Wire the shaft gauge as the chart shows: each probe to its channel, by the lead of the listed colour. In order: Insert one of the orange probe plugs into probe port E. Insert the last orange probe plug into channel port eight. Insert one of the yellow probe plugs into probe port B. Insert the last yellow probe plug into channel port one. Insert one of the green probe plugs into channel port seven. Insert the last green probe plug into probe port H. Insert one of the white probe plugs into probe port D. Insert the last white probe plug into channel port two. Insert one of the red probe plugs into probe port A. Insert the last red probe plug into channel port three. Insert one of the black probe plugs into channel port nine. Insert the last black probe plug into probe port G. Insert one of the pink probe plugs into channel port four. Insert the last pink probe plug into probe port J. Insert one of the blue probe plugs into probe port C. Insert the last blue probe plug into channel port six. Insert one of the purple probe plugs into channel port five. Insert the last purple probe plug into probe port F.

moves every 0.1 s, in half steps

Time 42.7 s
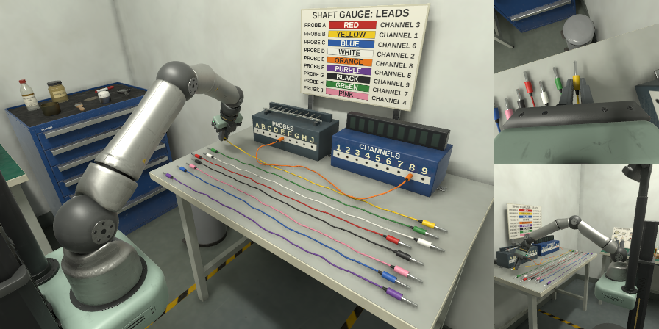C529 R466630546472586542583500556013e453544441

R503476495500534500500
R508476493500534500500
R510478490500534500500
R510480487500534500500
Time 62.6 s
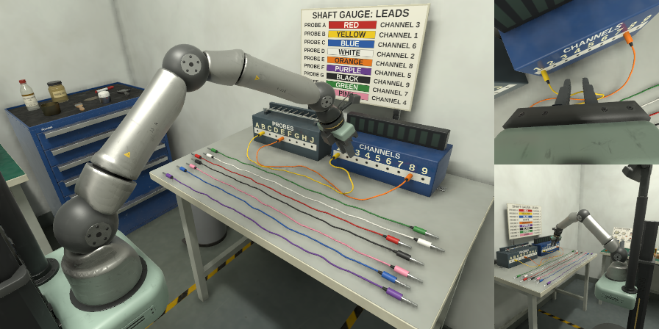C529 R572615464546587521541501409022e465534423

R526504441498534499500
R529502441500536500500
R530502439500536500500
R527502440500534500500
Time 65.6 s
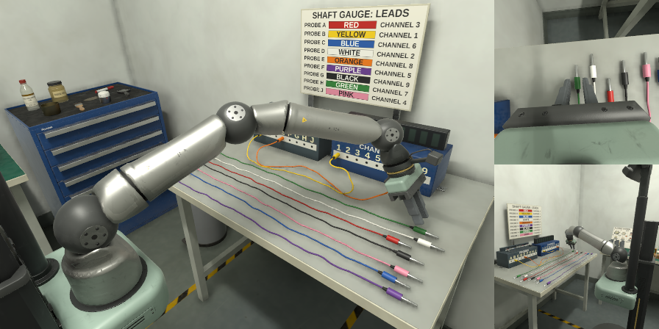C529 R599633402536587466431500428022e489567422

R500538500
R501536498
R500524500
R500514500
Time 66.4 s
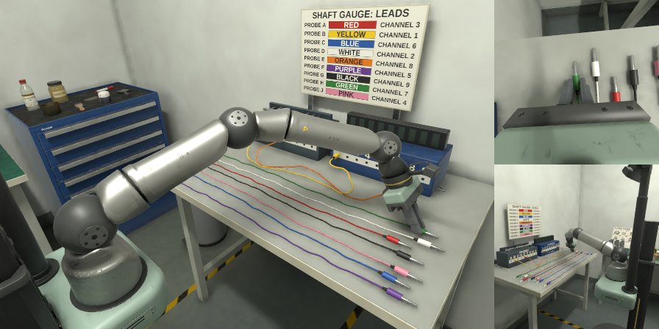C529 R599640402536587466431500428013e490571423

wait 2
R500498500
R500490500
R500480500
R500468500498492499500
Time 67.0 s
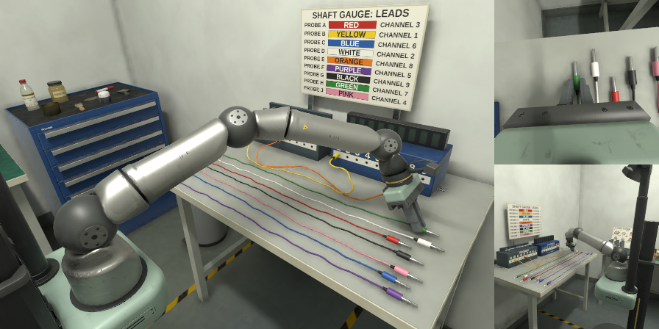C529 R599638402536587466431500428012e489570423

R499458502498484499500
R498460503499476502500
R498466503499470502500
R496470503498468499500
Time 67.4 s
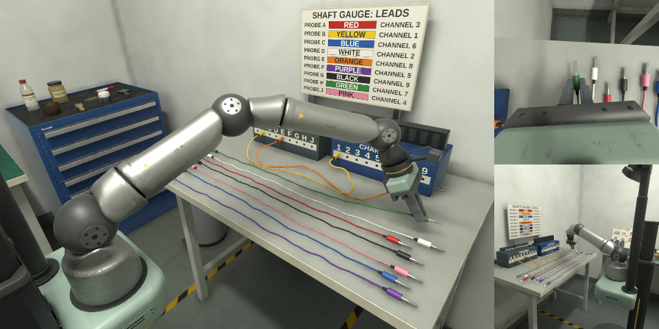C529 R599630402541586471444499417012e486561422

R493472508498466499500
R492474509497464501500
R491476511497464501500
R488478516500466500500
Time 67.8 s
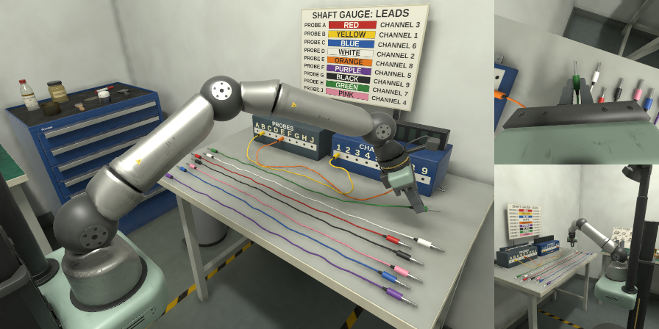C529 R598624404548586482469498405012e482550418

R487482518500466500500
R486488520499466502500
R486492522497466501500
R485494523498466499500
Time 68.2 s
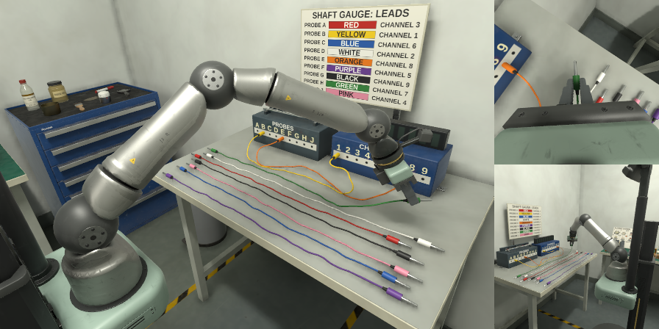C529 R595621409551586494495496400012e479541413

R483496522500466500500
R483500522499464502500
R482502524499464502500
R483502522500466500500
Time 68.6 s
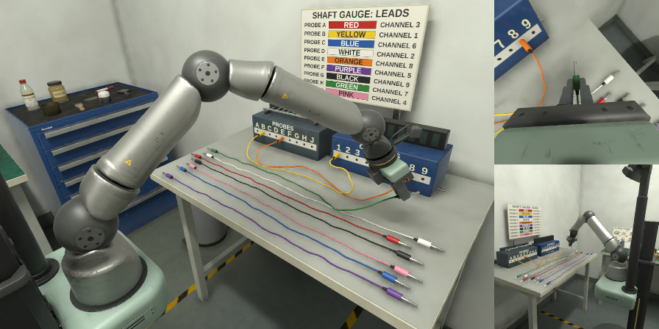C529 R591621414550586507521495402012e478535405

R485502523498466499500
R485504523497464501500e501490473
R484504525500464500500
R482502524500466500500
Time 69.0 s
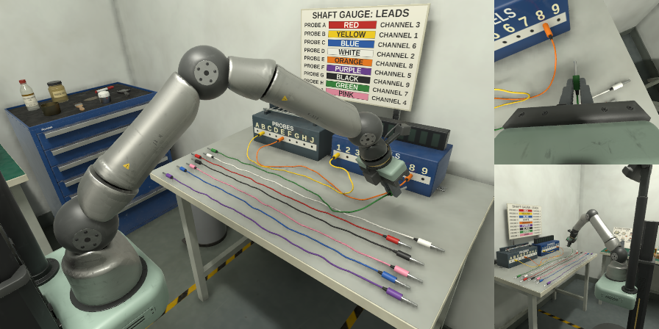C529 R587622419547586519547494412012e478532398

R483502522498466499500
R483504522497468501500
R486504522499472502500
R486504524500478500500
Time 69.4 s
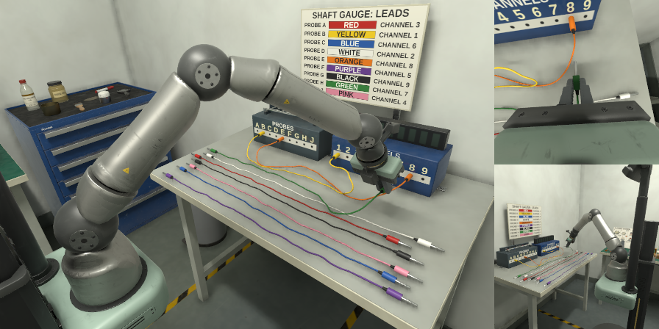C529 R584622424542586528564493424012e480532393

R485506526500486500500
R493504524500492500500
R502504517
hold
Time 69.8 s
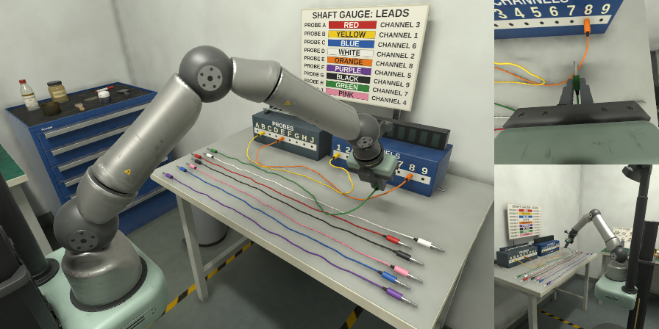C529 R582624429539586532572493431012e480532393

hold
R500500500
hold
hold
R507500508
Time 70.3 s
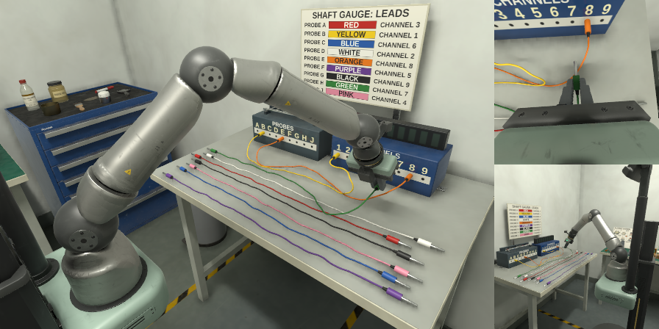C529 R582624430539586532572493431012e480532393

R516500516
R527500529
R537500539
R543502545
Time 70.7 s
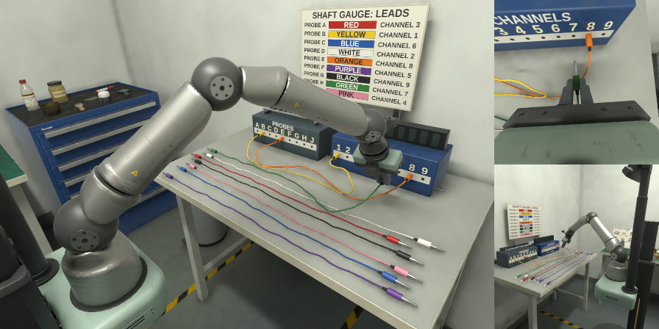C529 R589624437539587532572493431012e484538397

R543504542
R534512533498500499500
R527520525
R520520518500500500500
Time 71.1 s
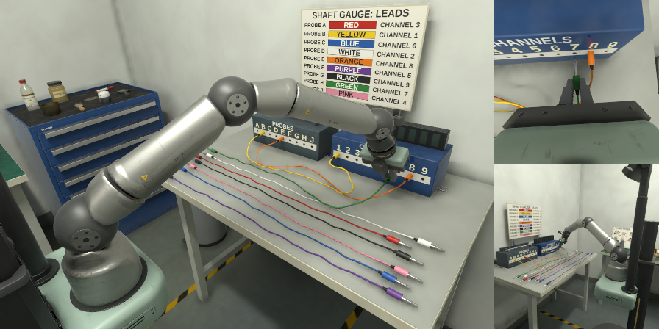C529 R596626443539587531572493431012e489548403

R515516513
R514508515
R518504517
R518502517
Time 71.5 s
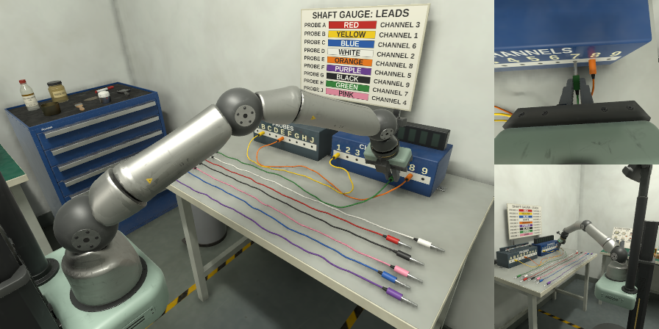C529 R600629447539587531572493431012e492555404

R518500517
R517500519
R518500517
R518500517
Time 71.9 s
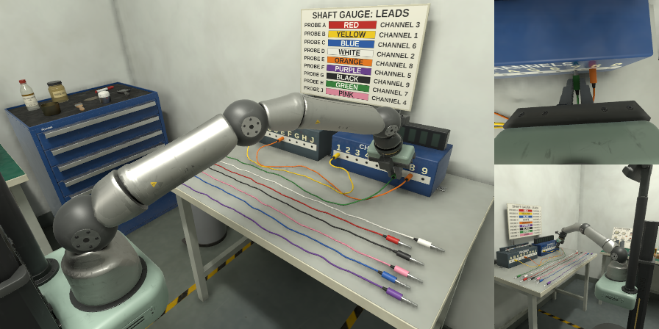C529 R603628450538587531572493431012e495562406

R516500516
R517500519
R514500515
R513500514
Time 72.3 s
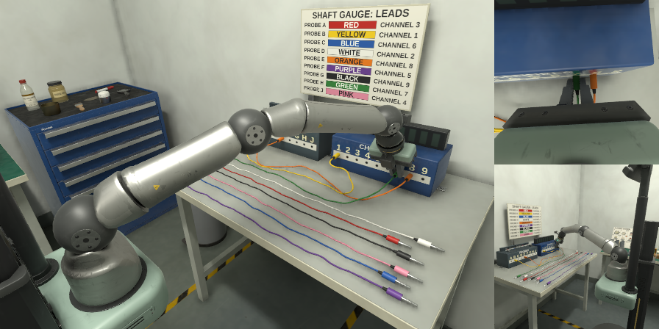C529 R604628452538588530572493431012e497567407

R513500514
R510500510
R506500506
R503500502
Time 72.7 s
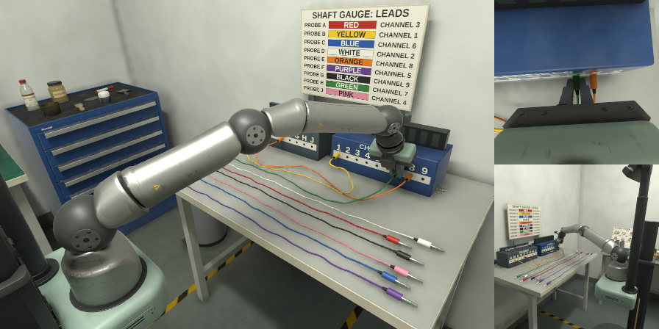C529 R604628452538587530572493431012e497567407

R498500499
R498500499
hold
hold
R498500499500500500510
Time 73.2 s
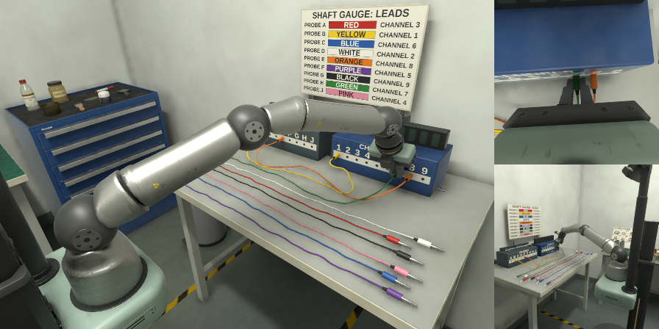C529 R604629452539587531572493431012e496565407

hold
hold
hold
R498496499
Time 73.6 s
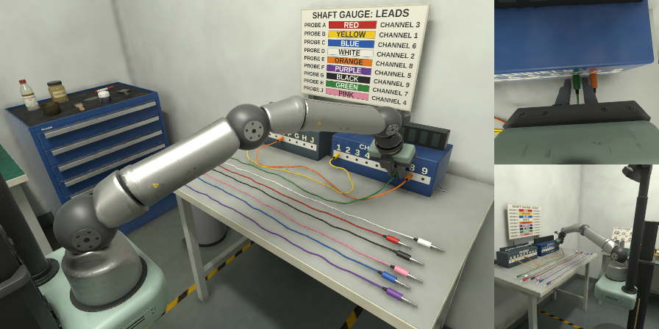C529 R604629452539587531572493430022e496564407

R495486497
R491470492
R482454487
R464448496500496500500
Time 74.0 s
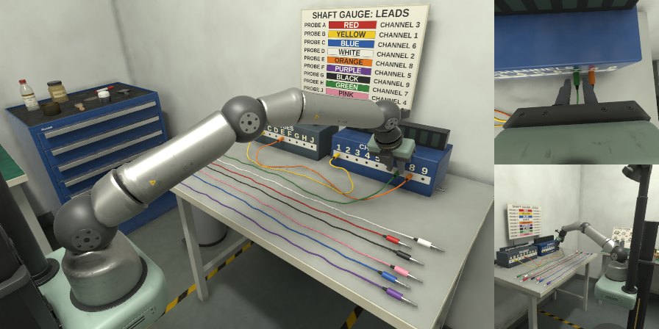C529 R602622450539587531572493431022e493558406

R439452514500490500500
R421466534499486502500
R412484547501480503500e450436511
R411500556501474503500
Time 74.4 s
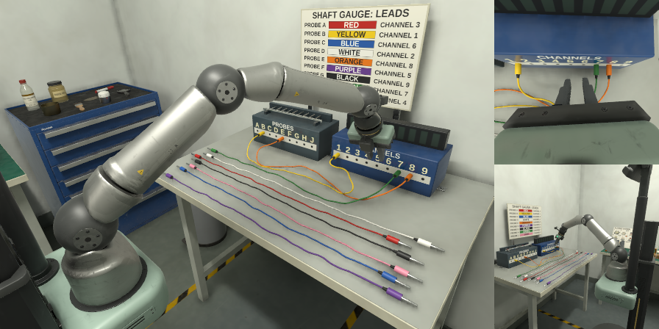C529 R586615456535587535579493439022e483541406

R410504557499470502500
R409502559499468502500
R409500559501468503500
R410502557500470504500
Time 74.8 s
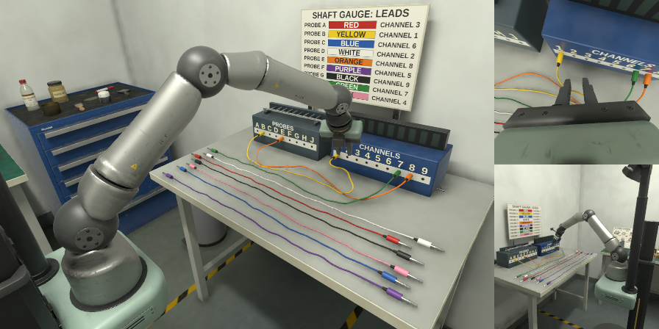C529 R566616469525587542591494459022e475533407

R410502557499470502500
R409502559499468502500
R410502557501468503500
R411502556501468503500
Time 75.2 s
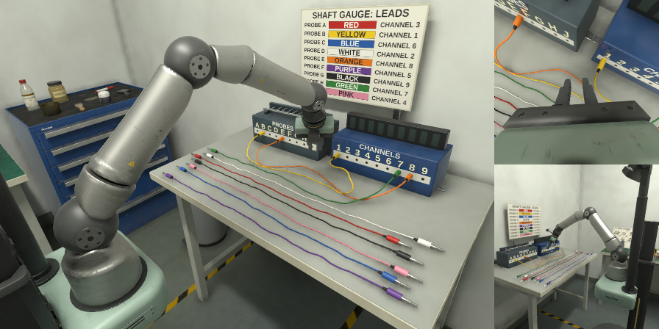C529 R546616482513587547598495481022e470529407

R410502557501468503500
R410502557501470503500
R410502557499470502500
R410502557499468502500
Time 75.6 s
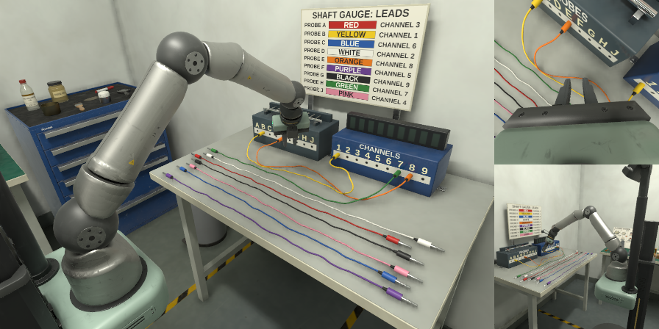C529 R526616495501588548600497505022e466527410

R412502558501468503500
R411502556501470503500
R410502557501470503500
R410502557499468502500e484508532
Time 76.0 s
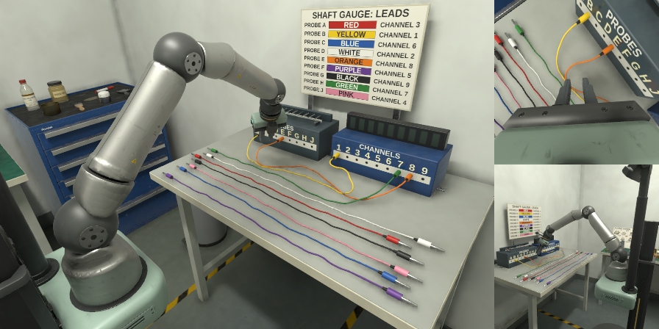C529 R506617507488587547596498528022e464528414

R413502557499468502500e483510534
R410502557501470503500
R413502557501470503500
R411500556502470501500
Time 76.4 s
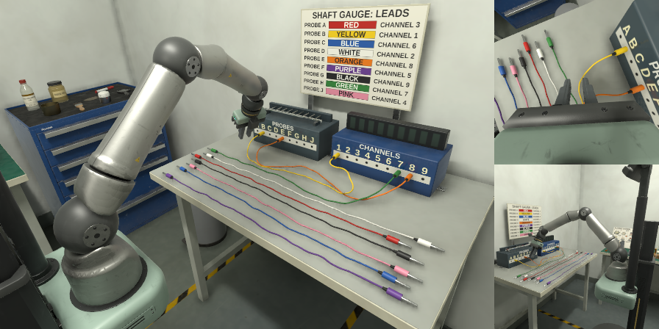C529 R487617520476587543586499550022e461530422

R411502556502470501500
R413502557499472502500
R413502557499476502500
R419510551502482501500
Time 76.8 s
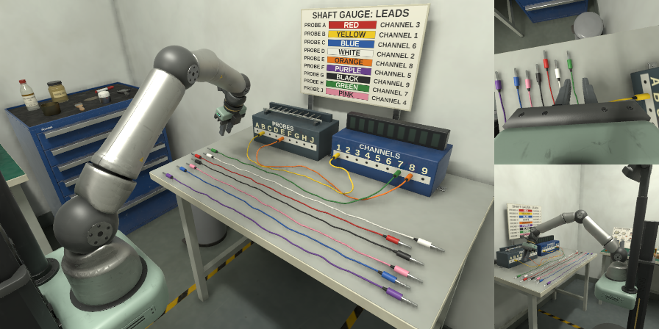C529 R470618531467587537575500566022e457536431

R433526542502488501500
R453540531500494500500
R474544518500498500500
R492538507
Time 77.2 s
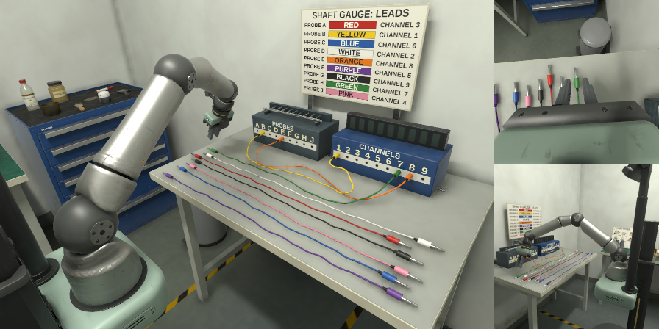C529 R456625539464587535570500572022e455541438

R499526502
R500514500
hold
R500502500
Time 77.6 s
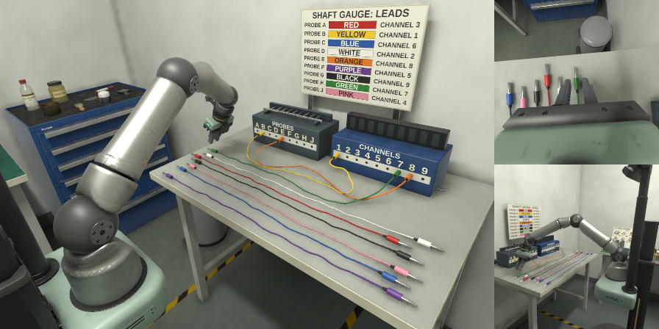C529 R456629540464587535570500572022e455543439

hold
hold
hold
R501506498500498500500
R499514497
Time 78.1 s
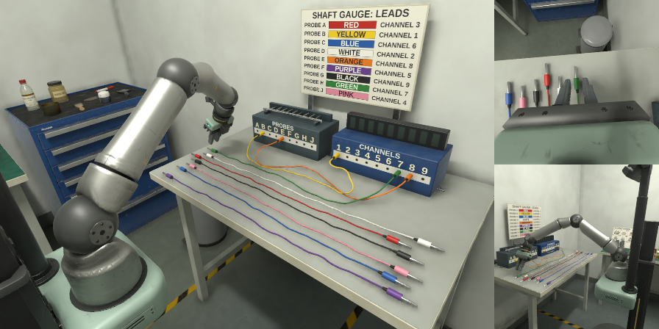C529 R456630539464587535569500572022e456543439

R499526497
R499534497
R501538498
R501534498
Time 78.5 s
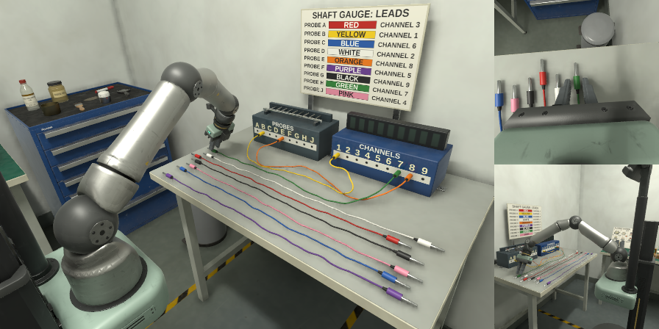C529 R456637539464587534569500572022e457546440

R500524500
R500516500
hold
hold
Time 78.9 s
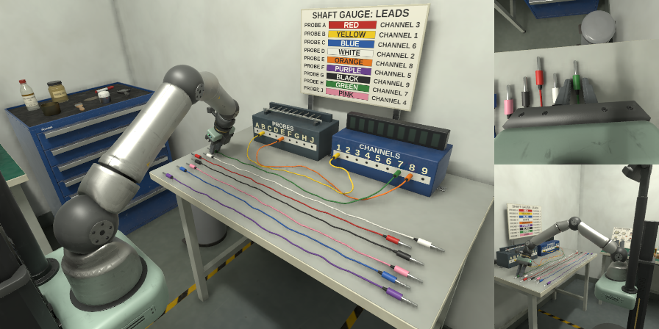C529 R456640539464587534569500572022e458548441

R500500500500500500478
R500500500
hold
hold
R500498500
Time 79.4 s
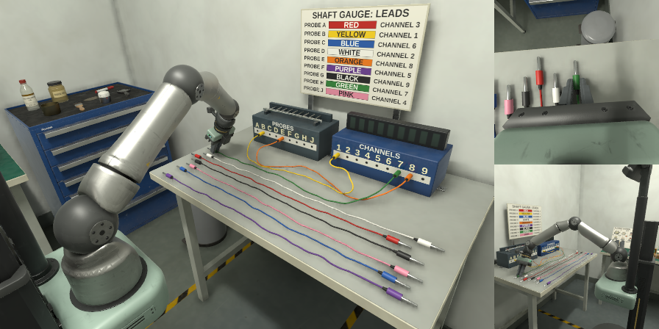C529 R456640539464587534569500572012e458548441

R500490500
R500478500
R501456498500504500500
R504438497500510500500e479462484
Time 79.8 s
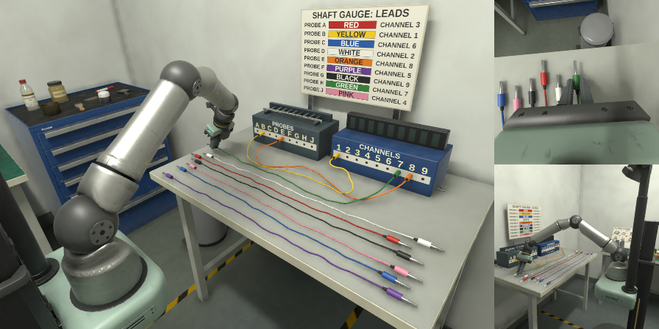C529 R456633539465587535571500571012e457545439

R513432489500520500500
R522436480500530500500
R536452472500536500500
R542470466500536500500
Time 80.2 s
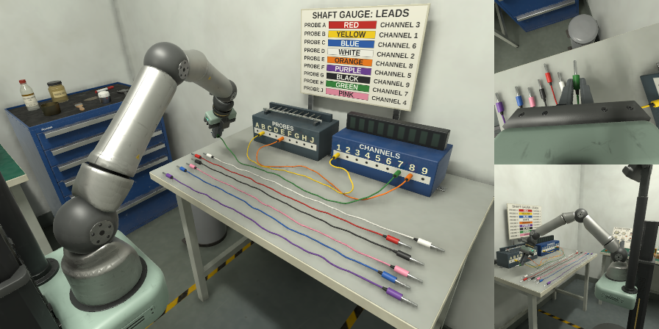C529 R462621534474587543585500552012e452533432

R547486462500536500500
R549494461500536500500
R549502461500536500500
R549504461498536499500
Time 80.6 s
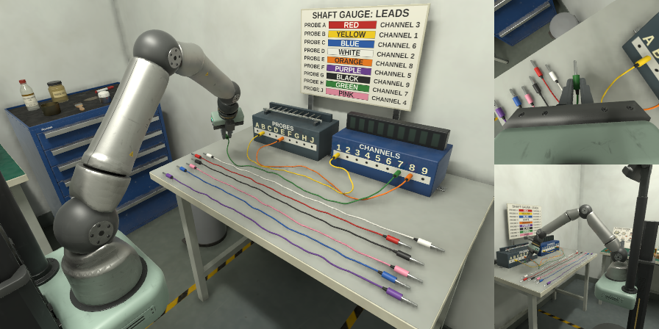C529 R473620525487586548596500527012e450526425

R550502459498536499500
R549504461500536500500
R548504460500536500500
R548504460500536500500
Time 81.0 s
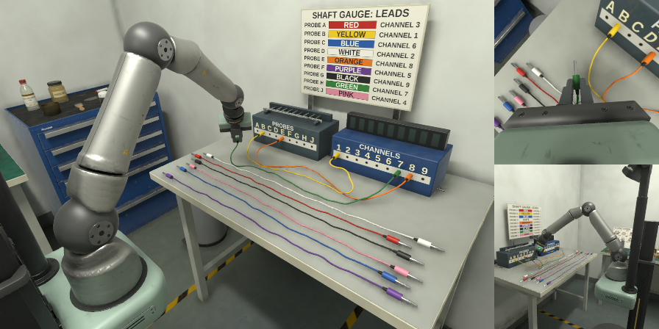C529 R484621517500587550600500499012e448522420

R550504459500538500500
R550502459500538500500
R549502461500536500500
R549502461500536500500
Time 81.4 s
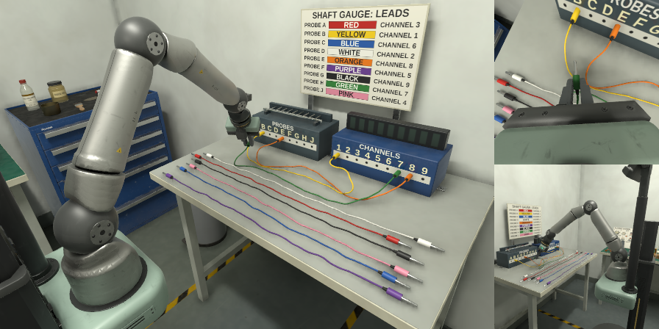C529 R495621508514586548596500471012e445519418

R549504461498536499500
R548504460498536499500
R550504459500536500500
R550504459500536500500
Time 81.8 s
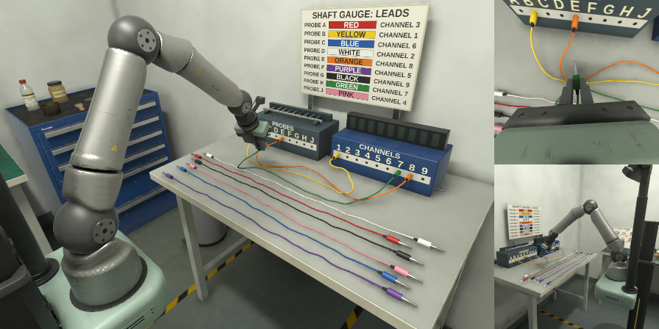C529 R505622500525586543586500449013e441518419

R551504458500534500500
R551504458498528499500
R549504461498520499500
R543504472500512500500
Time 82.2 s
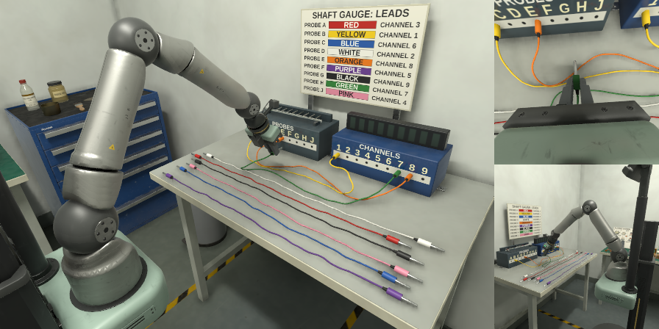C529 R517623490534587536572500431013e440519421

R531504485
R519504499
R507502504
hold
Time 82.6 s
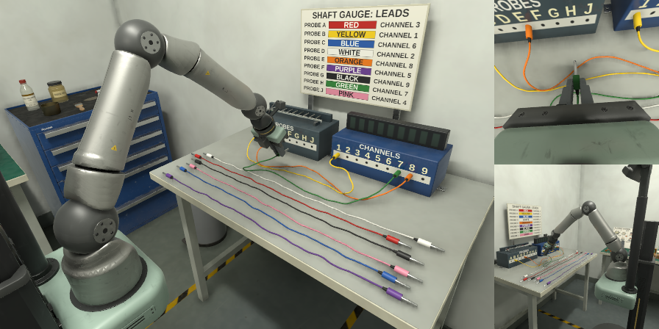C529 R520624490535587536572500430013e443520421

hold
R500500500
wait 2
R507500508e496506511
R516500516
R527500529
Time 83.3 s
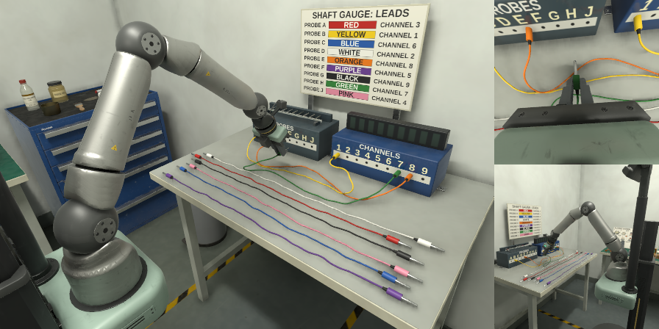C529 R522624491535587536572500430013e443522423

R538500538
R543502545
R543504542501500498500
R533512535
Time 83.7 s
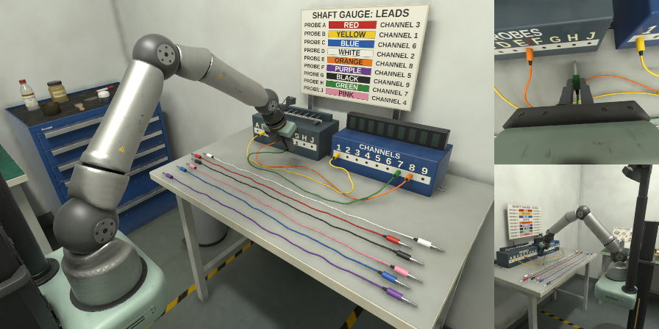C529 R531624500535587536572500430012e448529430

R525520525
R518520517
R514516515
R514510517
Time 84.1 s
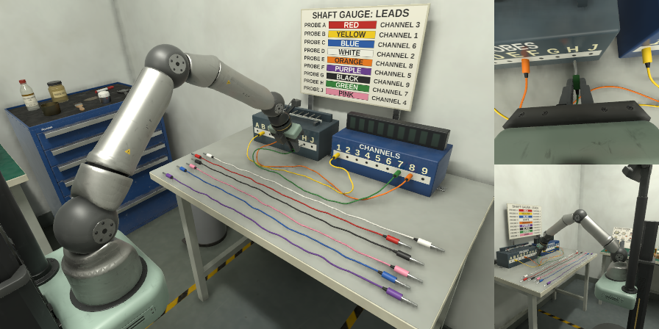C529 R535628504535586536572500430012e452535434

R515504518
R518500517
R518500517
R518500517
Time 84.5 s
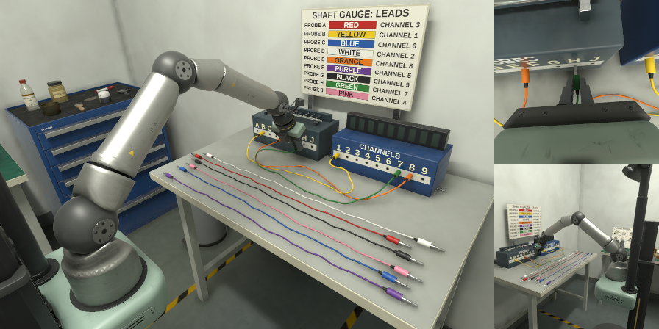C529 R539629509535587536572500430013e455539436

R518500517
R518500517
R519500520
R520500521
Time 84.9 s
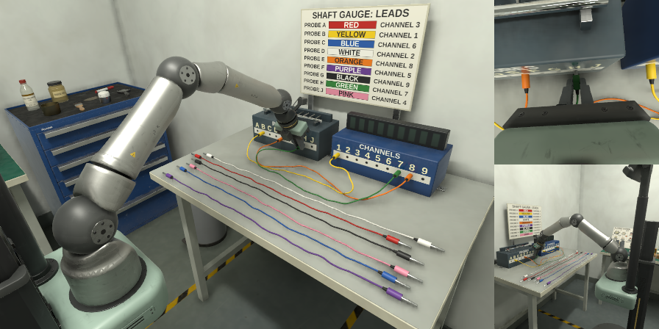C529 R541629511534588535572500430013e456543438

R519500520
R516500516
R515500513
R510500510
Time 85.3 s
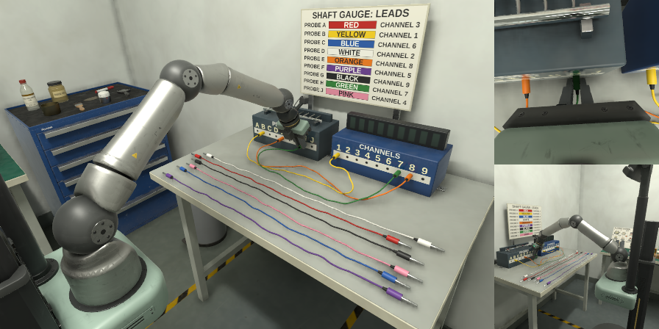C529 R542629512534588535572500430012e457544439

R506500506
R502500501
R498500499
R499500497
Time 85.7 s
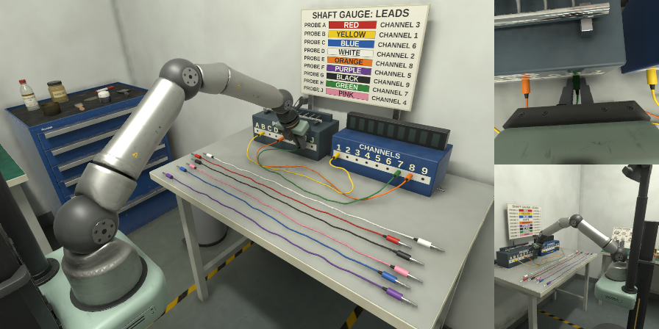C529 R542629512535587536572500430012e457543438

hold
hold
R499500497500500500510
hold
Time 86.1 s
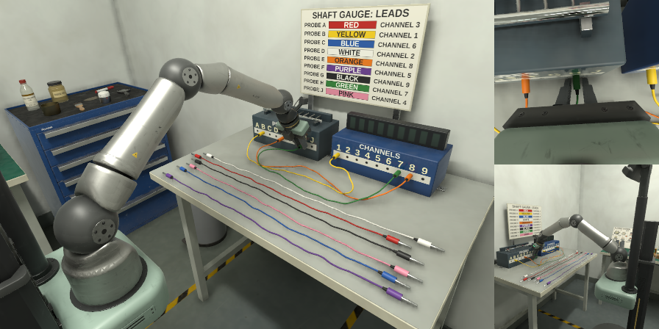C529 R542629512535587536572500430022e457543438

hold
hold
R498494499
R495486497
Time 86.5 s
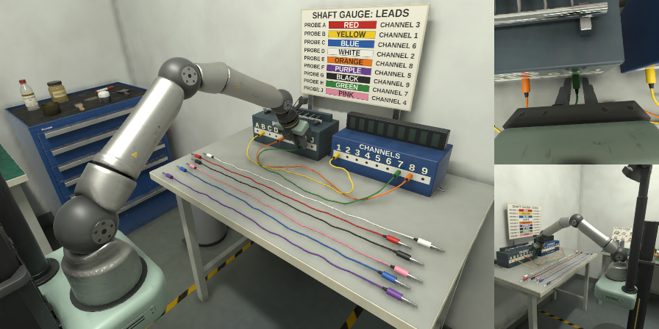C529 R542628512535587536572500430022e457543438

R491472492
R485456487500498500500
R469448485500490500500
R448452491500478500500
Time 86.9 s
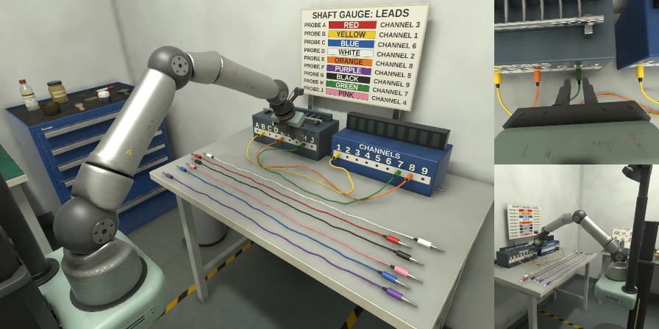C529 R538620509534586537574500433022e453535434

R433466501500470500500
R433484508500468500500
R437498515500466500500
R436504517500464500500
